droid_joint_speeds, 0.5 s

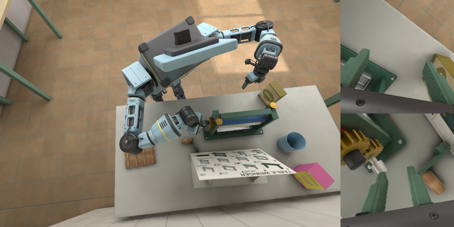R joints 112 44 -71 126 -95 86 -132, 441 -117 1030, 25 28 -93, 56 -82 -10, 30. L joints 132 62 -85 117 -74 104 -132, 419 299 1074, 0 0 -100, 15 99 0, 80. Torso joints 417. Base. Camera 577 -403 1962, -31 21 -93, 60 80 -2

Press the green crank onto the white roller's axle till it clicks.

[-0.08, -0.08, -0.20, -0.21, -0.24, 0.25, 0.99, 0.73, 0.00, 0.00, 0.00, 0.00, 0.00, 0.00, 0.00, 0.28, 0.000, 0.000, 0.000, 0.000]
